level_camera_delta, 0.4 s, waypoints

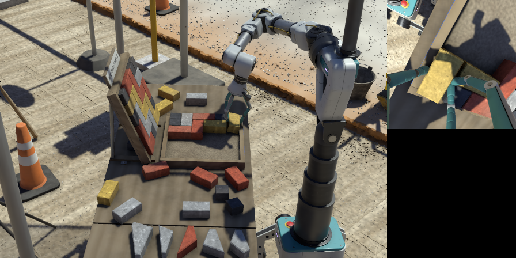R 159 1375 2027, -21 98 1, -98 -21 4, 31, tips 0 -56 199, 5 2 198, -4 2 198. Base. Camera 2288, 0 58 82, 100 0 0

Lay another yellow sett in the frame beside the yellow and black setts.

R500499500500500500526t500477498i507504498m492505497 B500500500
